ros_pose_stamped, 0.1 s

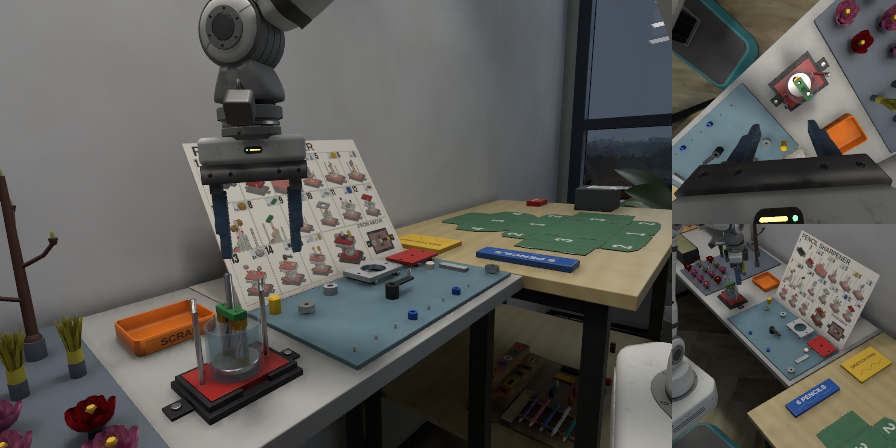R 514 148 141, 0 -1 -100, 69 72 -1, 67. Camera 184 458 245, 57 -80 -19, -82 -58 -5
pose: {position: {x: 0.5137, y: 0.1480, z: 0.1413}, orientation: {x: 0.372, y: 0.928, z: -0.004, w: 0.001}}
gripper: {position: 0.0672}

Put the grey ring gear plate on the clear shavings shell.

pose: {position: {x: 0.5192, y: 0.0951, z: 0.1251}, orientation: {x: 0.323, y: 0.946, z: -0.004, w: 0.004}}
gripper: {position: 0.1072}
